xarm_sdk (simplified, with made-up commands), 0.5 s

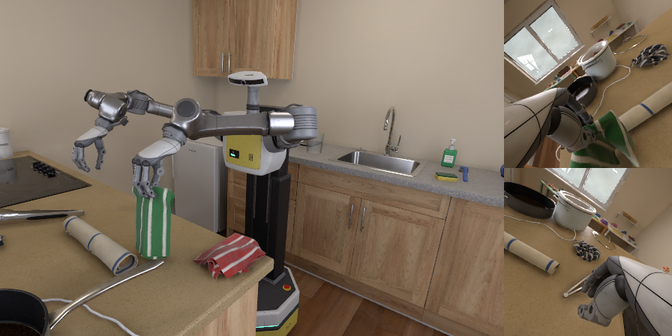R 749 -197 1075, 1 5 -100, 100 -9 1, 21, tips 15 32 134, 25 70 135, 6 69 136, -12 70 131. L 805 232 1107, 11 0 -99, -99 0 -11, 1, tips 17 -41 134, 25 -58 136, 7 -59 135, -11 -52 131. Base. Camera 1231 890 1400, -77 -58 -28, -61 79 4
right.set_servo_cartesian([748.7, -197.3, 1074.9, 179.7, -2.8, 84.9])
right.set_gripper_position(176)
right.move_thumb(15.5, 31.9, 134.2)
right.move_index(24.7, 69.6, 135.4)
right.move_middle(6.4, 69.5, 135.6)
right.move_ring(-11.5, 70.0, 131.4)
left.set_servo_cartesian([805.2, 232.0, 1107.5, -173.9, 0.2, -90.1])
left.set_gripper_position(7)
left.move_thumb(17.0, -41.2, 134.0)
left.move_index(24.6, -57.7, 135.8)
left.move_middle(6.7, -58.8, 135.0)
left.move_ring(-11.2, -52.3, 131.3)
base.move(0.0, 0.0, 0.0)

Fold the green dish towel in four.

right.set_servo_cartesian([748.8, -197.2, 1074.8, 179.7, -2.8, 84.9])
right.move_thumb(15.7, 31.1, 134.8)
right.move_index(24.4, 70.3, 135.2)
right.move_middle(6.4, 69.4, 135.7)
right.move_ring(-11.5, 69.7, 130.9)
left.set_servo_cartesian([805.1, 232.0, 1107.6, -174.0, 0.2, -90.0])
left.set_gripper_position(0)
left.move_thumb(18.1, -54.5, 129.1)
left.move_index(22.9, -49.0, 132.5)
left.move_middle(6.3, -54.3, 133.0)
left.move_ring(-11.2, -52.8, 131.2)
base.move(-0.1, -0.1, 0.0)
